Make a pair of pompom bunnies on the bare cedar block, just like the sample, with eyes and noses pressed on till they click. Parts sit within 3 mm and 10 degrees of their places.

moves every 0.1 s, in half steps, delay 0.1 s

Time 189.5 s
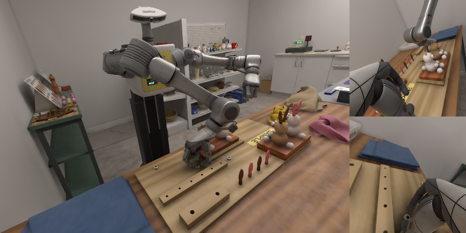C523 R512604374497598481400496494010t517533621i518571624m507547581r489544571e468506395 L583573455479597485517518597009t517467622i518431624m507453580r489457571e601539574

R497504505t499495504
R496494507t499494504
R492482504501500503500
R487470506502504501500t499494502
R468470505504512501500t500499499e481480489
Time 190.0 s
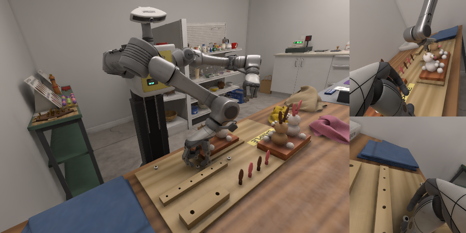C523 R511601374496598481400495495015t516528624i518571624m507547581r489544571e467504394 L583573455479597485517518597009t517467622i518431624m507453580r489457571e601539574

R445480504510518499500t501503498e465480481
R421490503511522498500e442482471
R406496504511524498500e429486467
R397498506512526501500e425488469
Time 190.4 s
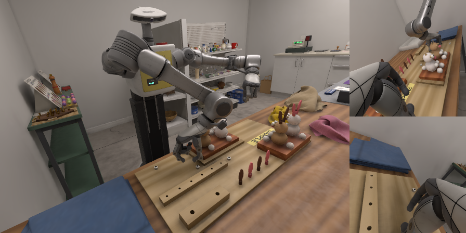C523 R498598375495599488400496508013t516530623i518571624m507547581r489544571e454498388 L583573455479597485516518597009t517467622i518431624m507453580r489457571e601539574

R397500506513526502500e424490473
R406504507513524502500
R417510505512524501500
R442510504510520499500
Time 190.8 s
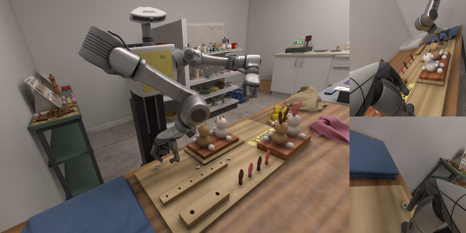C523 R480598377494600496403495523013t516530623i518571624m507547581r489544571e442496384 L583573455479597485516518597009t517467622i518431624m507453580r489457571e601539574

R466508501509514501500
R484504502
hold
R497500501500502500500
